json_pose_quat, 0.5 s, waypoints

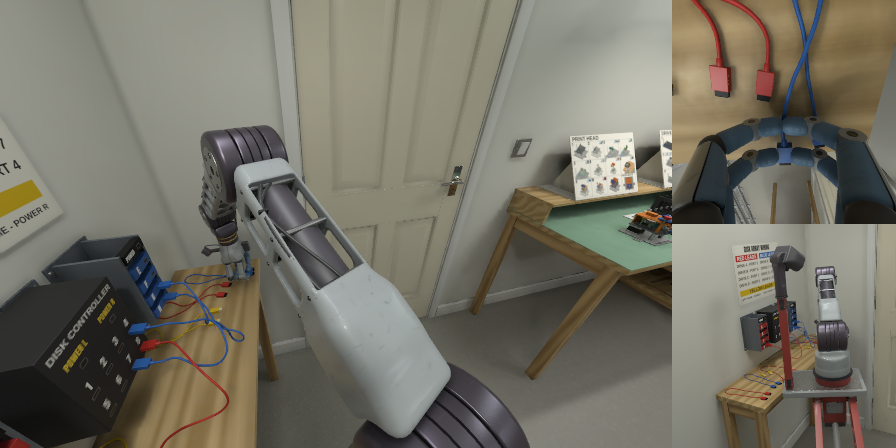R 952 -23 839, -5 -8 -100, 86 -51 0, 0, tips 19 -7 130, 18 6 130, -18 14 130, -18 -14 130. Base. Camera 276 132 1414, 65 -56 -51, -65 -76 0
{"arm": {"position": [0.952, -0.023, 0.839], "rotation": [0.024, 0.867, 0.497, -0.040], "gripper": 0.000, "thumb": [0.019, -0.007, 0.130], "index": [0.018, 0.006, 0.130], "middle": [-0.018, 0.014, 0.130], "ring": [-0.018, -0.014, 0.130]}, "base": [0.000, 0.000, 0.000]}

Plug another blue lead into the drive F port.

{"arm": {"position": [0.953, -0.023, 0.848], "rotation": [0.023, 0.867, 0.497, -0.041], "thumb": [0.018, 0.009, 0.117], "index": [0.018, -0.020, 0.109], "middle": [-0.018, -0.011, 0.112], "ring": [-0.018, 0.013, 0.112]}}
